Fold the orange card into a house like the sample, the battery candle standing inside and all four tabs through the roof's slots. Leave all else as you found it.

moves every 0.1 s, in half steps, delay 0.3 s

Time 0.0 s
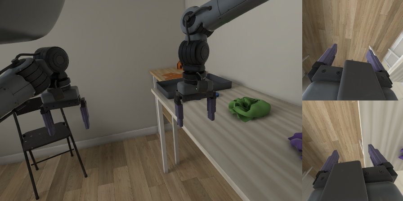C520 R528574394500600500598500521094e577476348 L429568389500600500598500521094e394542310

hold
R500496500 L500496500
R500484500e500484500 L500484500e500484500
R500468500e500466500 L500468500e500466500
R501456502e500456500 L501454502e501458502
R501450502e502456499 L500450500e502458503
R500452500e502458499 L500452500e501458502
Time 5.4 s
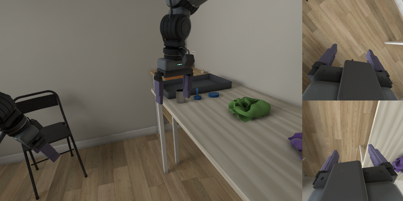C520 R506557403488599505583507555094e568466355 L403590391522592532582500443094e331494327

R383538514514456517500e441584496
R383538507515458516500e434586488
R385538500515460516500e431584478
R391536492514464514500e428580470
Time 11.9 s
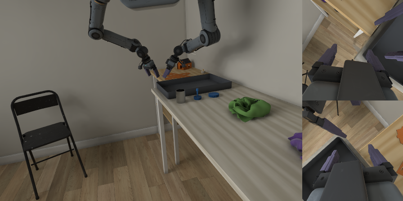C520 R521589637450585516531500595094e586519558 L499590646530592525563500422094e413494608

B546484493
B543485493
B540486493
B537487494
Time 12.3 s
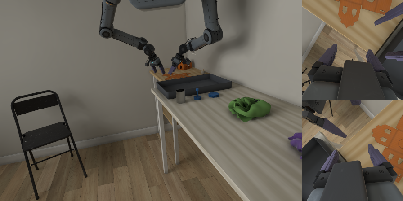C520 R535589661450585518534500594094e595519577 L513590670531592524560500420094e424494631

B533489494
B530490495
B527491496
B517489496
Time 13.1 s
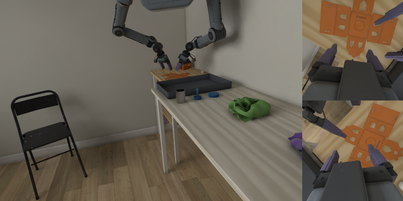C520 R550589685451585519537500593094e609519599 L528589695532592523558500418094e440494658

B500501499
hold
hold
hold
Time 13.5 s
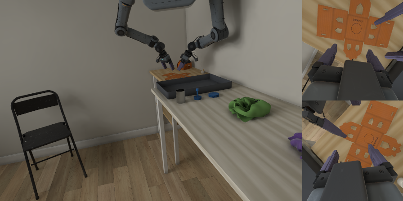C520 R552589683451585519537500593094e610519598 L530590693532592522557500418094e441494658

hold
hold
L502512499
L500526497
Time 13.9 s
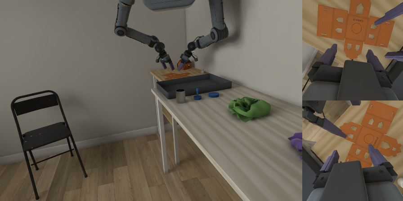C520 R552589683451585520537500593094e610519598 L531590693532592522557500418094e441494658

L503544495
L503556495500498500500
L502560493
L502554493
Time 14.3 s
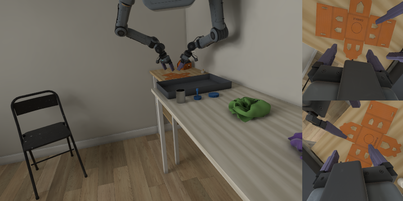C520 R553589683451585520537500593094e610519598 L531594693532592522557500418094e443496657

L502540496
L500528497
L500516500
L500508500
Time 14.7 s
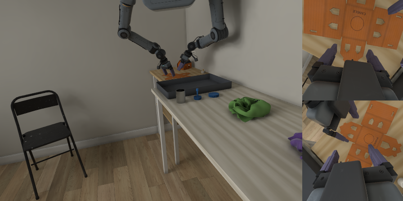C520 R553589683451585520537500593094e610519598 L532606692532592522558500418094e449500655

hold
hold
hold
L500502500500498500490
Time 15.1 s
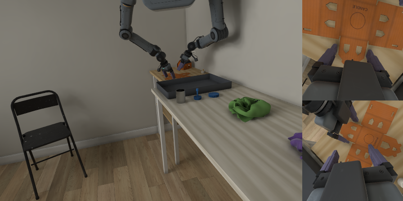C520 R552589683451585520537500593094e610519598 L532609692532592522558500418094e450501654

hold
hold
hold
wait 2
L502500499
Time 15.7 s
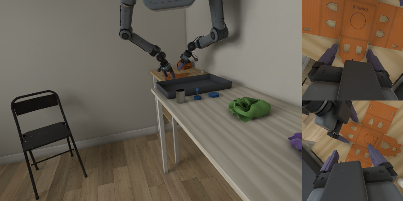C520 R553589683451585520537500593094e610519598 L532609692532592523558500419086e450501654

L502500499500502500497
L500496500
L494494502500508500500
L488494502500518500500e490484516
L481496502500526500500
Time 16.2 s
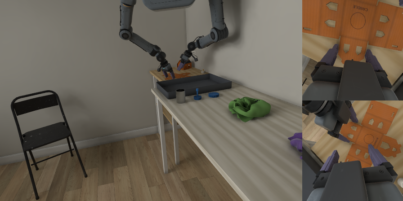C520 R553589683451585520537500593094e610519598 L532609692532592522558500418086e450501654

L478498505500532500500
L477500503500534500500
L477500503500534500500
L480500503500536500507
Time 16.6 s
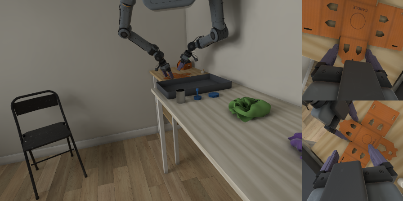C520 R552589683451585520537500593094e610519598 L528608692536592516541500409086e448497658

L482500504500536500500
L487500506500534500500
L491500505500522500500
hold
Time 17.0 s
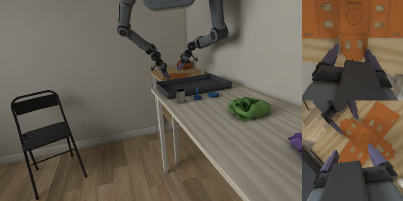C520 R552589683451585520537500593094e610519598 L524608693539592506515500401083e447494661

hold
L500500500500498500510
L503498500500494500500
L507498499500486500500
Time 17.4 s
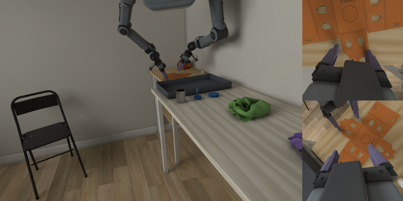C520 R553589683451585519537500593094e610519598 L523608693539592502505500400083e448493663

L513498497500478500500
L516498495500470500500
L518496496500468500500
L516496498500470500500
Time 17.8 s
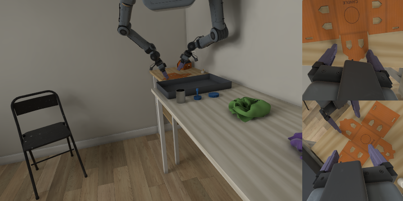C520 R553589683451585520537500593094e610519598 L524607693539592506515500401093e447494661

L513500500500476500500
L509506498500484500500
L504510499
L500510500
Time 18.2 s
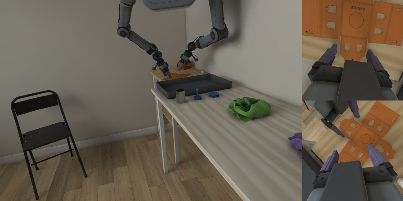C520 R553589683451585519537500593094e610519598 L527607692536592514537500407093e447497658

L500508500
L500506500
hold
hold
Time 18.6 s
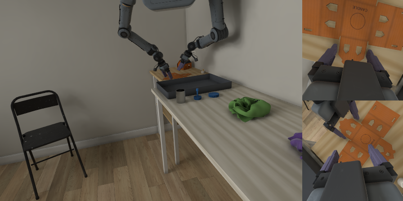C520 R553589683451585520537500593094e610519598 L528609692536592516540500408093e448498657

hold
L500502497500500500490
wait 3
L500502500
hold
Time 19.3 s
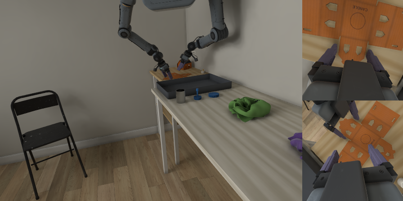C520 R553589683451585520537500593094e610519598 L528609692536592515540500408087e448498657

L500502500500500500497
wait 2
L498500501
L498498501500502500500
L494498502500510500500
L490496503500520500500
L484496502500528500500
L481498502500532500500
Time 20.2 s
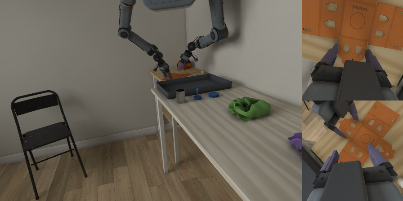C520 R553589683451585519537500593094e610519598 L528609692536592515538500408086e448498657

L480500503500536500500
R500502500 L482500507500536500500e511480527
R494512502 L487500506500536500500
R485526504 L488500504500536500500
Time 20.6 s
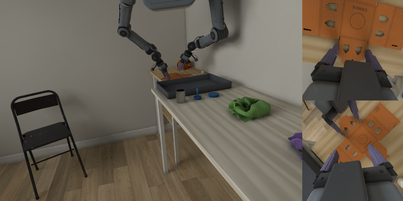C520 R553589683451585520537500593094e610519598 L524608693539592505513500401086e447494661

R472542507500498500500 L488500502498536501500
R463556509 L491500505501536502500
R465558510 L492500506500532500500
R471554505 L495502504498526501500
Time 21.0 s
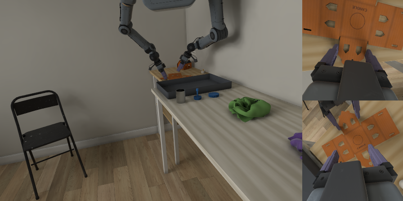C520 R550593684451585519537500593094e608519600 L521608694539592495488500401086e452491666

R482540504502498499500 L497504500500516500500
R494526502 L500502500500508500500
R498516501500500500500
R500510500
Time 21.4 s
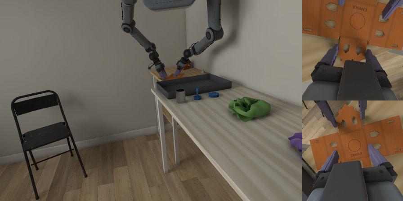C520 R543606685451585519536500593094e603519606 L520609695537592487466500406086e457489669

hold
hold
L502498499
L502496499
L502492499
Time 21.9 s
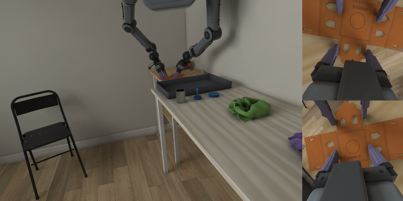C520 R543608686451585519535500594094e602519607 L519609695536592486465500406086e457489669

L503488498
L504484499
L506482498
L509478495
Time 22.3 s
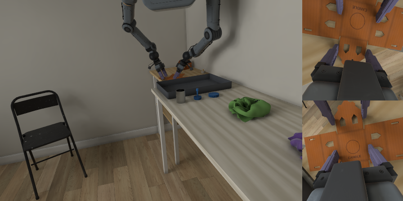C520 R543608686451585519535500594094e602519607 L519608695536592486465500406086e456488669

L512476496
L515476493
L518478493
L519482492
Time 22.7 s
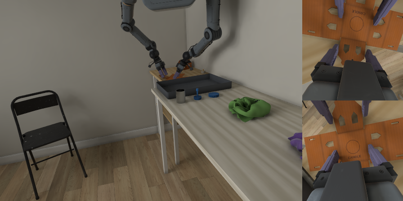C520 R543608686451585519535500594094e602519607 L520603694536592486465500406086e453486670

L521486491
L519490492
L518492493499502498510
L512496496
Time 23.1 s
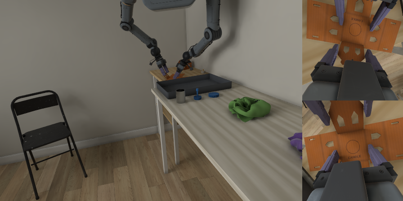C520 R543608686451585519535500594094e602519607 L524599693536592486465500406086e453485671

hold
hold
hold
hold
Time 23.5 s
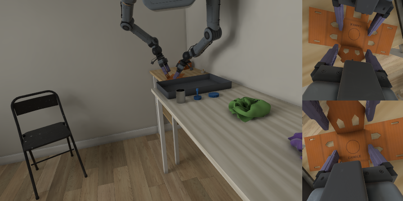C520 R543608686451585519535500594094e602519607 L527597692536592486464499407088e454485671

L500500500
R503500498 L502504499502500499500
R509494495499500496500 L508508497500500497500
R531490488497500490500 L515512493498498494500
R555490482492500483500 L522516493495498491500
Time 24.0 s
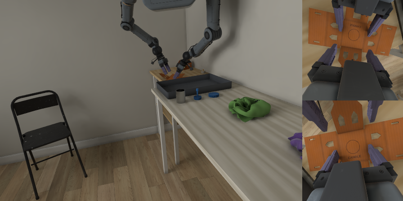C520 R543608686451585519535500594094e602519607 L527598692537592486464500407094e454485671

R568496476491500479500 L525522490496500488500
R567506475493500478500 L527522492496500488500
R548514480493500485500 L523522490497500490500
R524514491497500492500 L521522491498500491500
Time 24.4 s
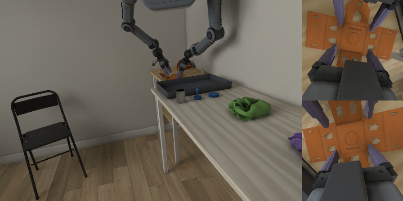C520 R553606682461591515536500593094e608519603 L532601690543589484465500407094e457489669

R509510498 L513520494498500494500
R502508499 L509516495499500496500
L504512499
hold
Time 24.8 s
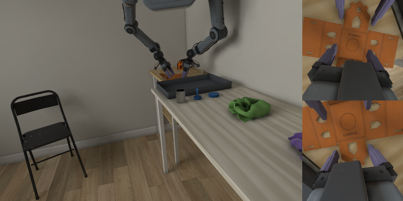C520 R560609679468594512536500593094e610518603 L536606688549585482465500406094e462493667

L500502500
hold
hold
hold
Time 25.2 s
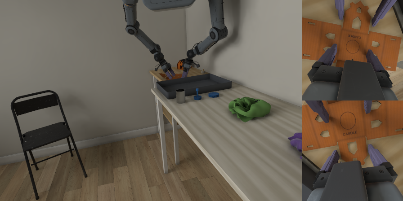C520 R560609679468594512536500593094e610518603 L537608688549585482465500406094e463494666

L500504500
R500502500500500500490 L500508500
hold
L500506500500500500500
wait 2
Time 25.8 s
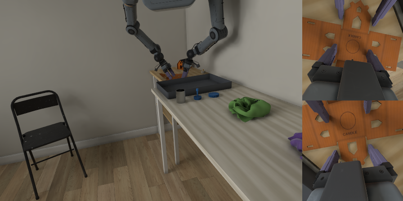C520 R560609679468594512536500593094e610518603 L537608688549585481465500406094e464494666

hold
hold
R499502498500500500497
hold
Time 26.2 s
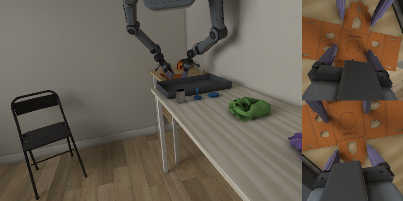C520 R560609680468594512536500593086e610518603 L537608688550585481465500407094e464494666

hold
R499498498
R499496498
R499492498
R497488500
R497484500
R496482501
R491478502
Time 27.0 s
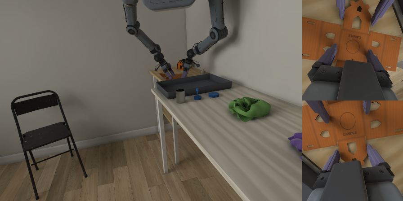C520 R560608680468594512536500593086e611518602 L537608688550585481464500407094e464494666

R488476504
R485478504
R482478507
R479482506
